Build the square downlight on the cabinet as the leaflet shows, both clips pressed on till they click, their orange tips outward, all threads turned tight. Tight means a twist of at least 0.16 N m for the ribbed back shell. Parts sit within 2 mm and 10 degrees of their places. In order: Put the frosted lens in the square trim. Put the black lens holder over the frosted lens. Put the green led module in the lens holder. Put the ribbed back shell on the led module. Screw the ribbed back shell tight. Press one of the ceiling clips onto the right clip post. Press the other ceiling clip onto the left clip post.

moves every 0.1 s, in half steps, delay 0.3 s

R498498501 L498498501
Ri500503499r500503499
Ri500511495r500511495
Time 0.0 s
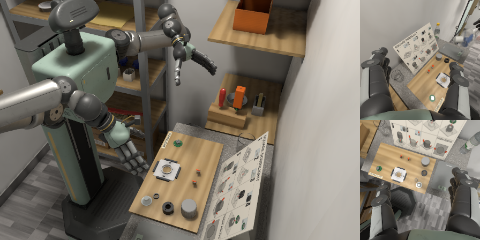C543 R471687411558582503507498400126t500425645i523574647m500574647r477574647e363629375 L517667491540541418408516463126t500576645i523426647m500426647r477426647e503684602

Ri500517491r500517491
Ri500520489r500520489
Ri500514491r500514491
Ri500513490r500513490
Ri500506495r500506495
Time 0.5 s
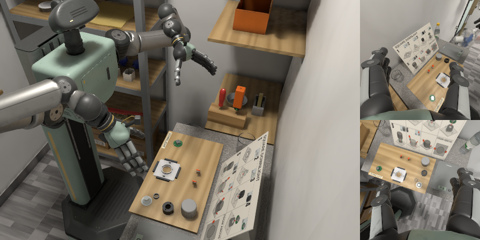C543 R471687411557582503507499400126t500425645i523585641m500574647r477585641e363629375 L517667491540541418408516463126t500576645i523426647m500426647r477426647e504684602

Ri500509492r500509492
hold
R498496501i500504496r500504496 L496496501
R498488501i500503497r500503497e502488499 L496488501e500490500
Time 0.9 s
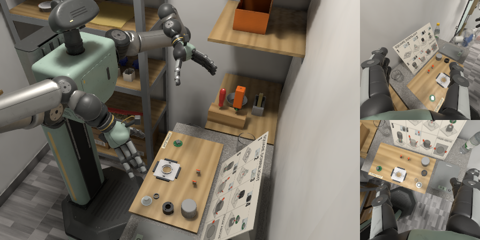C543 R471687411557582503507499400126t500424645i523597634m500574647r477597634e363629375 L517667491540541418408516463126t500576645i523426647m500426647r477426647e504684602

R496474501i500503497r500503497e502474499 L498476501e498478501
R497462503i500503498r500503498e502462499 L499464503e498466501
R497456503e503456501 L497454503e501458497
R498446501i500503497r500503497e501452504 L496444501e504450494
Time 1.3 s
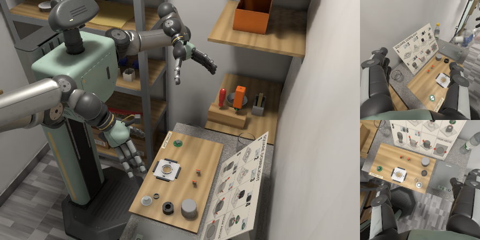C543 R472685411557582503507499400126t500424645i523600632m500574647r477600632e363629375 L517665491540541418408516463126t500576645i523426647m500426647r477426647e504683602

R498448501i500501499r500501499e501454502 L498448501e504454494
R498454501e503456501 L498454501e501458497
R498458501e503456501 L498456501e500460500
R498456501e503456501 L498456501e500460500
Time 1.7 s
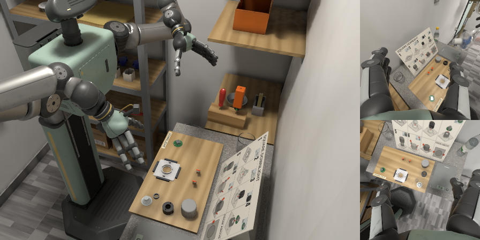C543 R471675411557582503507499400126t500424645i523602629m500574647r477602629e363620375 L517655491540541418408516464126t500576645i523426647m500426647r477426647e504674602

R498456501e502458499 L499458503e500460500
R498460501e502458499 L499460503e500462500
R498460501e502458499 L498458501e500462500
R496458501e502458499 L496458501e500460500
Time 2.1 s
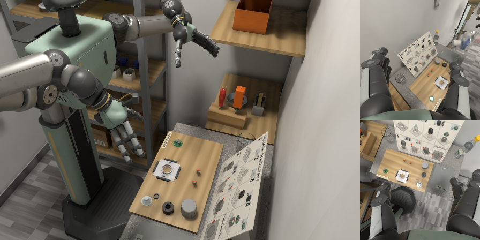C543 R471665411557582503507499400126t500424645i523602629m500574647r477602629e363610376 L517646491540541418408516464126t500576645i523426647m500426647r477426647e504664602

R496454501e502456499 L496454501e502458499
R499454503e503454501 L496454501e502458499
R499458503e503456501 L498458501e500462500
R498460501e502458499 L498460501e500462500
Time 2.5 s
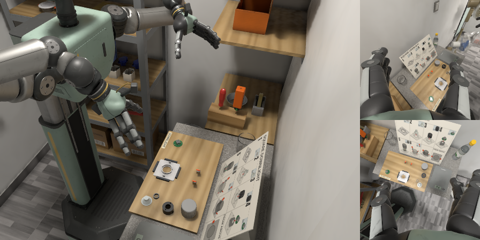C543 R471657411557582503507499400126t500424645i523602629m500574647r477602629e363601376 L517637491540541418408516463126t500576645i523426647m500426647r477426647e504655602

R498458501e502460499 L498460501e500462500
R498460501e502460499 L496460501e500462500
R496468501e503462497 L497468503e498470501
R496478501e505470496 L499478503e495478504
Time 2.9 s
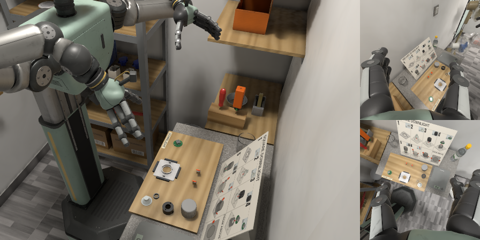C543 R472647411557582503507499400126t500424645i523602629m500574647r477602629e363592376 L517628491540541418408516463126t500576645i523426647m500426647r477426647e504646602

hold
L496498501
hold
hold
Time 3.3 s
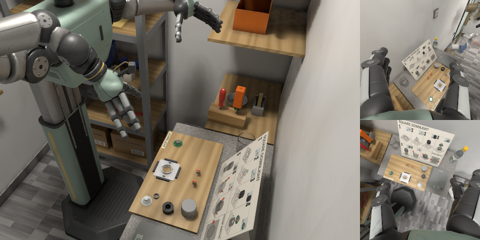C543 R471642411557582503507498400126t500424645i523602629m500574647r477602629e363584375 L517622491540541418408516463126t500576645i523426647m500426647r477426647e504639602

hold
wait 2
R497500497500502500500
R497500492502504499500 L498498501
R497502486503504497500e494508500
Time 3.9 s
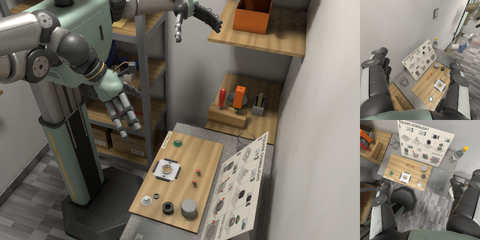C543 R471642411557582503507499400126t500424645i523602629m500574647r477602629e363584375 L517622491540541418408516463126t500576645i523426647m500426647r477426647e503639602

R498504482503506497500e489510498
R497506478503506497500e488514496
R497510473505508496500e487518494
R498514469507510496500e485522493
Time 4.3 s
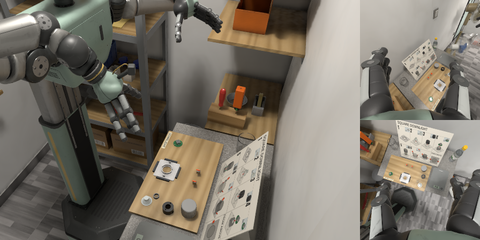C543 R471642409558581503505500400126t500424645i523602629m500574647r477602629e362586375 L517622491540541418408516463126t500576645i523426647m500426647r477426647e503639602

R497516467507512496500e485524493
R495518468508512497500e485528493
R495522468508512497500e487530492
R497528467509512495500e485534493
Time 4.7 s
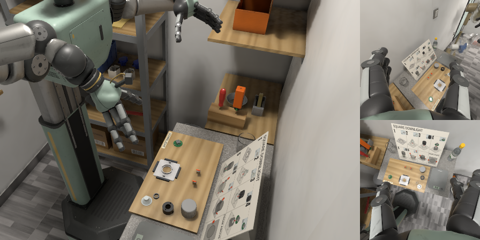C543 R471645403560580502499504400126t500424645i523602629m500574647r477602629e359590373 L517622491540541418408516464126t500576645i523426647m500426647r477426647e503639602

R497534467511512494500e482540491
R496540470511510496500e489544491
R497544473510510499500e494542489
R499548479510510499500e496544489
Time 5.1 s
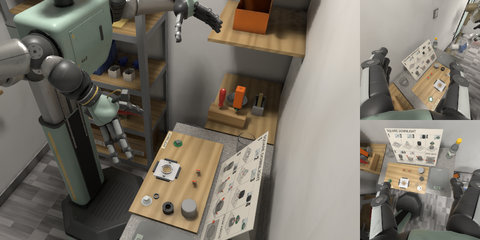C543 R471650396563578502490510401126t500424645i523602629m500574647r477602629e355598371 L517622491540541418408516464126t500576645i523426647m500426647r477426647e503639602

R502554487512510498500e498552488
R504558494510508499500e506552487
R504562501511506501500e511552488
R506566506511504502500e516558486
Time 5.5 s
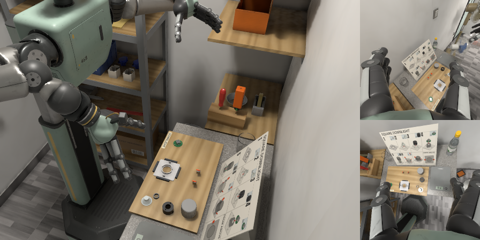C543 R471660390564577504483519403126t500424645i523602629m500574647r477602629e353608369 L517622491540541418408516464126t500576645i523426647m500426647r477426647e503639602

R509568514510502503500e525560485
R510570524508500504500
R510572530506500504500
R512570536506498504500e538554487
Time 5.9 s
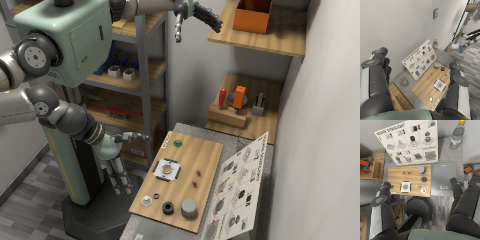C543 R473674390564576508479528406126t500424645i523602629m500574647r477602629e354619367 L517622491540541418408516464126t500576645i523426647m500426647r477426647e503639602

R512570542504494507500e542544488
R511564545503492508500e547536490
R508566548501492508500e548536492
R504566547496492508500e549530494
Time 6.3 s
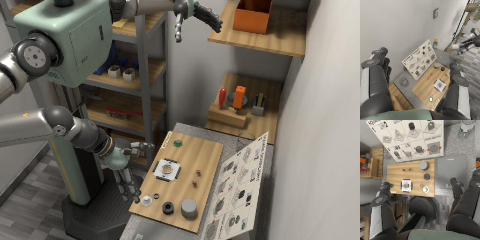C543 R476690396561578513479532408126t500424645i523602629m500574647r477602629e361630364 L517622491540541418408516463126t500576645i523426647m500426647r477426647e503639602

R501562546494490508500e551524495
R498560545494488508500e551516495
R495556540492488509500e552512497
R493552534491488510500e552510499
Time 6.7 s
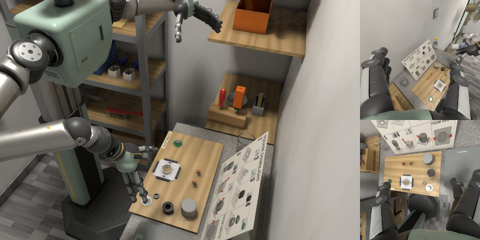C543 R478705405556581517483531406126t500424645i523602629m500574647r477602629e370637362 L517622491540541418408516463126t500576645i523426647m500426647r477426647e503639602

R489550531491488510500e551506500
R488546525488488508500e549500500
R487540517488488508500e545498502
R485536511488488508500e540496501
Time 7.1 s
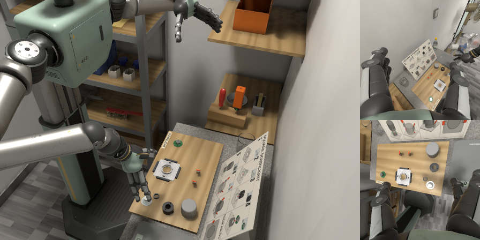C543 R478718414548586517490524404126t500424645i523602629m500574647r477602629e381640362 L517622491540541418408516463126t500576645i523426647m500426647r477426647e504639602

R484534508487490506500e539494503
R484530503487490506500e537492504
R485526501487492506500e534490501
R486522496489492504500e529490505
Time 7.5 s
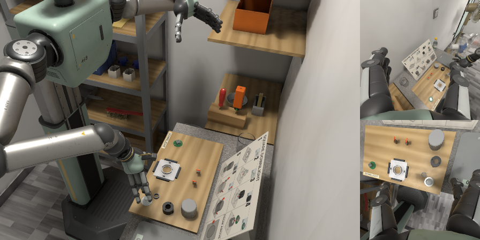C543 R475727418541590513497516401126t500424645i523602629m500574647r477602629e390640362 L517622491540541418408516463126t500576645i523426647m500426647r477426647e503639602

R488518496489494504500e526492502
R490514495491494505500e525494504
R490510497493496504500e520494502
R492508496494498502500e513496502
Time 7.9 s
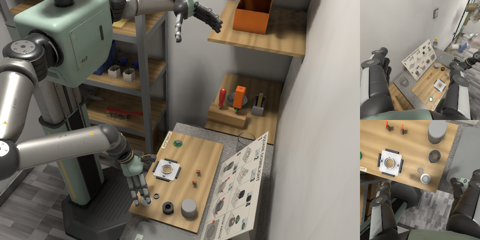C543 R472734417537593507504506400126t500424645i523602629m500574647r477602629e397638362 L517622491540541418408516463126t500576645i523426647m500426647r477426647e504639602

R495504498496498501500e511496502
R497500499
hold
hold
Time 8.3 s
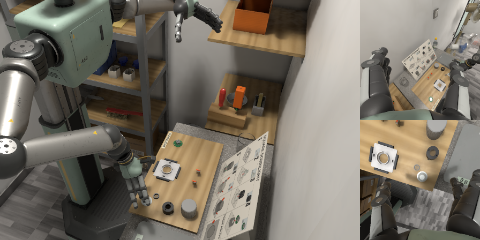C543 R471737416534594503507501400126t500424645i523602629m500574647r477602629e400637363 L517622491540541418408516463126t500576645i523426647m500426647r477426647e503639602

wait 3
R496498501
hold
R496498501
hold
hold
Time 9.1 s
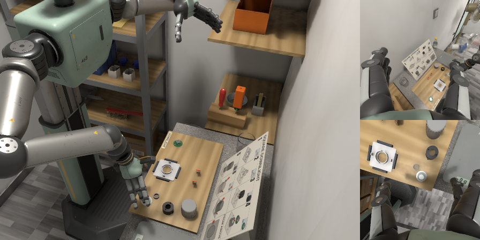C543 R470737416534594503507500400126t500424645i523602629m500574647r477602629e401636363 L517622491540541418408516463126t500576645i523426647m500426647r477426647e503639602

R498506501t500501500m500499500
R498514501t500505500m500495500
R498516501t500508500m500492500
R500514500t500510500m500490500
R500516500t500510500m500490500
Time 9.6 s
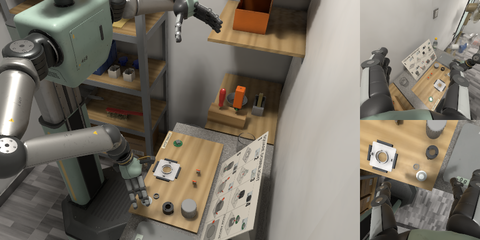C543 R470737416534594503507500400126t500425645i523602629m500574647r477602629e400636363 L517622491540541418408516463126t500576645i523426647m500426647r477426647e503639602

R498516501t500509500m500489500
R498516501t500508499m500489499
R500516500t500506499m500489499
R498516501t500506500m500489500
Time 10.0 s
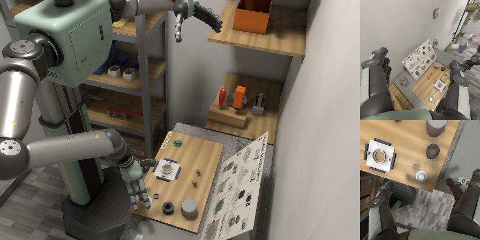C543 R471741416534594503507500400110t500435645i523602629m500562647r477602629e401638363 L517622491540541418408516463126t500576645i523426647m500426647r477426647e503639602

R498516501t500507500m500489500
R500516500t500508500m500489500
R498516501t500509500m500488500
R498516501t500509500m500488500
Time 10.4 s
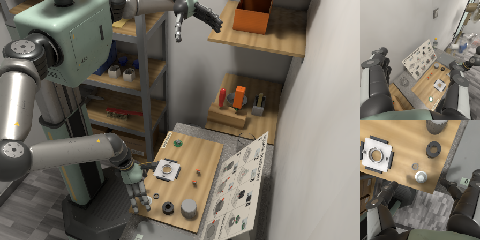C543 R470745416534594503507500400089t500443645i523602629m500550646r477602629e402640363 L517622491540541418408516463126t500576645i523426647m500426647r477426647e503639602

R500516500t500509500m500488500
R500514500t500509500m500489500
R498516501t500509500m500495500
R498516501t500509500m500495500
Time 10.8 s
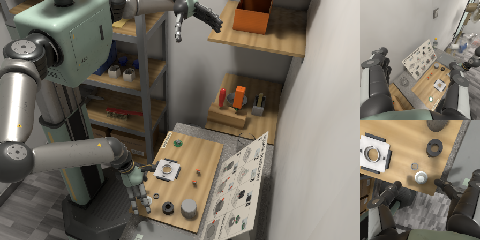C543 R471749416534594503507500400068t500451645i523602629m500536647r477602629e402642364 L517622491540541418408516463126t500576645i523426647m500426647r477426647e503639602

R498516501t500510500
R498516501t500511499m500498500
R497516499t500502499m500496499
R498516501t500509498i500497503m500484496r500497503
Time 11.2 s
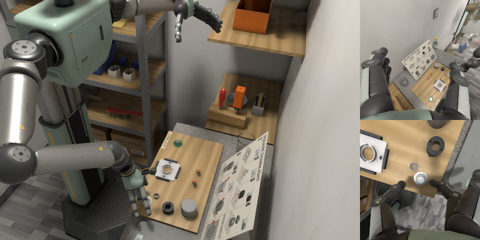C543 R471752416534594503507500400049t500460645i523602629m500527646r477602629e403644364 L517622491540541418408516463126t500576645i523426647m500426647r477426647e503639602

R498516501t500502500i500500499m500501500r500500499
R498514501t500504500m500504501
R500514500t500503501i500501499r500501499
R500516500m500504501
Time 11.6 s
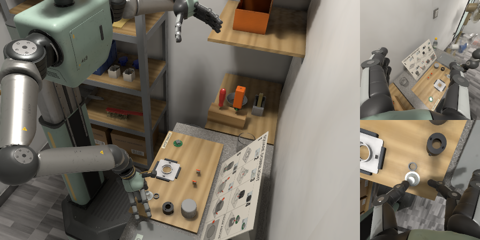C543 R471756416534594503507500400036t500468645i523602630m500522646r477602630e404646365 L517622491540541418408516463126t500576645i523426647m500426647r477426647e503639602

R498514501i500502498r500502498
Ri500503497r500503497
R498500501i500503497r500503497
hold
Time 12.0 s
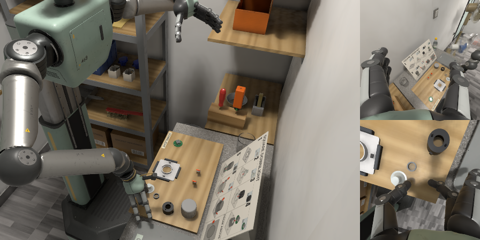C543 R471760416534594503507500400035t500472645i523600632m500525646r477600632e405648366 L517622491540541418408516463126t500576645i523426647m500426647r477426647e503639602

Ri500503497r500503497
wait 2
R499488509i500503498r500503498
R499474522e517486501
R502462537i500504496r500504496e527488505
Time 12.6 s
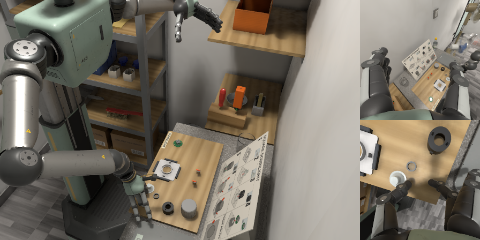C543 R471761416534594503507500400034t500473645i523599632m500525647r477599632e405649366 L517622491540541418408516463126t500576645i523426647m500426647r477426647e503639602

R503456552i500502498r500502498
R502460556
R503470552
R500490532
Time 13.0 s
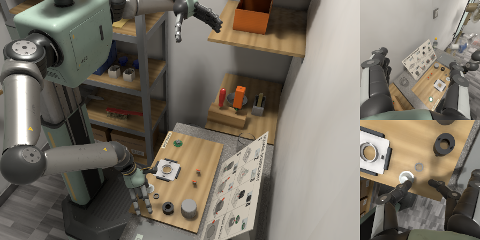C543 R471755421534594503507500400034t500473645i523602630m500525647r477602630e407647366 L517622491540541418408516463126t500576645i523426647m500426647r477426647e503639602

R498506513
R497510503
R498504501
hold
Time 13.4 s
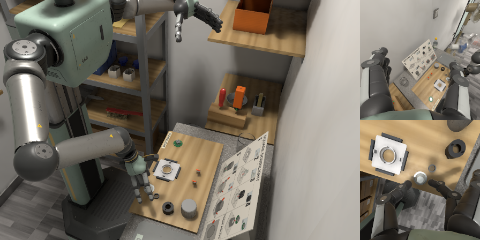C543 R472751430534594503507500400034t500473645i523602629m500525647r477602629e414647368 L517622491540541418408516463126t500576645i523426647m500426647r477426647e503639602

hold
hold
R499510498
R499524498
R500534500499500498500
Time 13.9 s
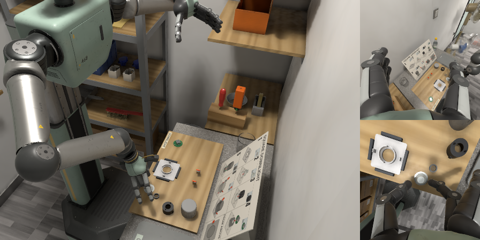C543 R472752430534594503507500400034t500473645i523602629m500525647r477602629e415648368 L517622491540541418408516463126t500576645i523426647m500426647r477426647e503639602

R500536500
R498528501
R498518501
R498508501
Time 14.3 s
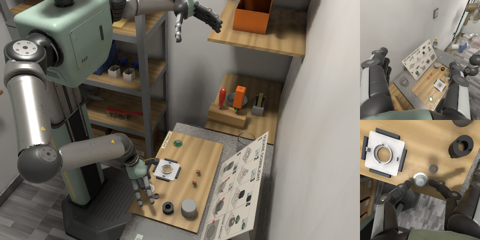C543 R473758430534594502507500400034t500473645i523602629m500525647r477602629e415650369 L517622491540541418408516463126t500576645i523426647m500426647r477426647e503639602

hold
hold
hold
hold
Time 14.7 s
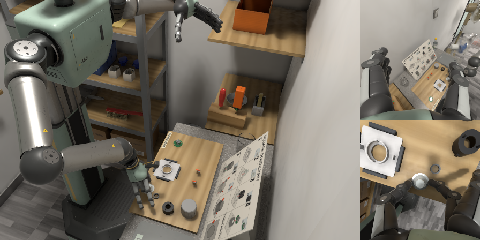C543 R472761430534594502507500400034t500473645i523602629m500525647r477602629e415653370 L517622491540541418408516463126t500576645i523426647m500426647r477426647e503639602

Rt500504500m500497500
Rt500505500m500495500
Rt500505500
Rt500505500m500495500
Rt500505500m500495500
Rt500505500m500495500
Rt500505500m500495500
